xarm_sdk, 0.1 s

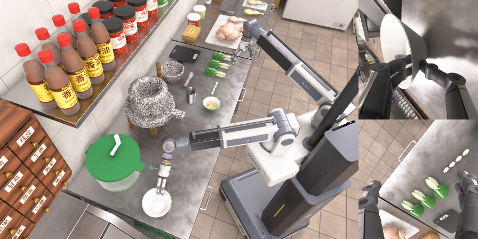R 663 -12 231, 0 0 -100, 0 100 0, 126, tips 0 -75 146, 12 74 147, -12 74 147. L 84 786 65, -56 43 -71, 57 -43 -70, 0, tips 0 7 142, 12 -9 145, -12 -9 145. Camera -446 923 1349, 57 -25 -79, -40 -92 1
right.set_servo_cartesian([663.3, -12.4, 231.4, -179.9, -0.1, 180.0])
right.set_gripper_position(850)
right.move_thumb(0.0, -74.9, 145.6)
right.move_index(11.5, 73.6, 146.7)
right.move_middle(-11.5, 73.6, 146.8)
left.set_servo_cartesian([84.1, 785.6, 65.3, -135.2, -0.1, 52.7])
left.set_gripper_position(0)
left.move_thumb(0.0, 7.1, 142.4)
left.move_index(11.5, -9.4, 145.4)
left.move_middle(-11.5, -8.8, 145.1)

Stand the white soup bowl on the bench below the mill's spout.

right.set_servo_cartesian([663.4, -12.8, 231.4, -180.0, -0.1, 180.0])
left.set_servo_cartesian([109.6, 741.0, 74.1, -135.3, 0.0, 56.9])
left.move_thumb(0.0, -10.9, 132.3)
left.move_index(11.5, 7.5, 137.2)
left.move_middle(-11.5, 7.5, 136.9)
